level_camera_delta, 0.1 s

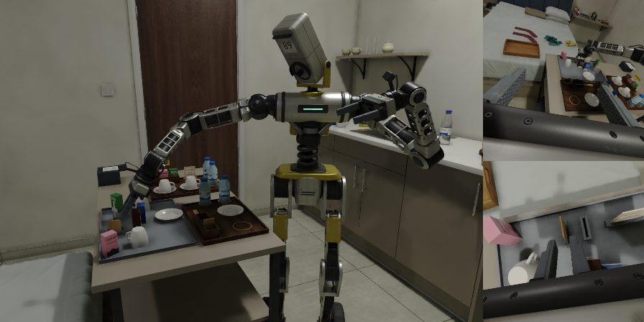R -427 489 1128, -52 82 -22, -38 1 93, 20. L 326 141 1028, -95 29 -11, -14 -7 99, 110. Base. Camera 587, 0 26 96, 100 1 0

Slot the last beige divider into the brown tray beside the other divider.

R500500500500500500500 L500500500
